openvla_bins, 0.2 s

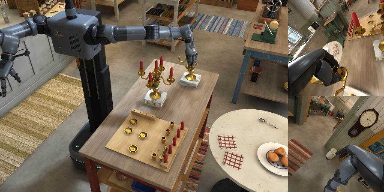R -666 -45 1292, 0 77 63, -35 59 -73, 96, tips 17 -13 122, 29 106 123, 6 107 125, -18 107 121. L 317 -234 1805, 4 76 65, -31 -61 73, 18, tips 17 -29 123, 25 -63 124, 6 -64 124, -13 -42 57. Base. Camera 1205, 0 -78 -63

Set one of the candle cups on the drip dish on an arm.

128 128 128 128 128 128 255 128 128 128 128 128 128 128 128 128 128 128 128 128 130 130 128 128 128 9 128 128 128 128 128 128 128 128 128 128 128 128 128 128 128
